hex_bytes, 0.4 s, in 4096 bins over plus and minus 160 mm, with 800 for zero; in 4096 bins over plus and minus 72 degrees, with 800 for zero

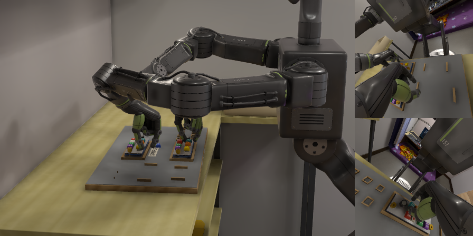R 35 522 1733, 1 100 -1, 99 -1 -10, 6, tips 15 33 123, 15 64 125, 7 45 65, -10 42 58, -22 41 52. L -84 489 1560, 1 100 0, -85 0 -53, 9, tips 15 -30 125, 15 -64 125, 7 -43 74, -10 -40 66, -21 -39 60. Base. Camera 581, 0 26 97, 100 0 0

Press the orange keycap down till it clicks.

80181B79480680C800DCD8007DA801800800800800800800800800800800800800800800800800800800E87800800800800800800800800800800800800800800800800800800
